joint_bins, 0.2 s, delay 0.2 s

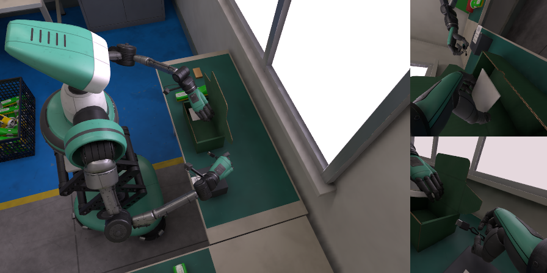R joints -4 40 10 110 87 -44 -27, 496 -260 121, 30 51 -81, 83 28 48, 7, tips 17 30 106, 18 60 108, 6 44 66, -10 42 59, -22 40 54. L joints 52 34 -55 106 60 -58 -49, 514 -2 127, 50 -4 -87, 8 100 0, 67, tips 16 -3 125, 21 -82 125, 4 -87 125, -12 -81 121, -27 -82 109. Torso joints 244. Base. Camera 180 -801 1323, 21 48 -85, 94 -34 4

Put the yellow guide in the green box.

128 128 128 128 128 128 128 11 128 128 128 128 128 128 128 128 128 128 128 128 128 128 128 120 124 123 115 125 142 117 138 128 129 128 128 127 128 128 128 128 128 128 128 128 128 128 128 128 128 128
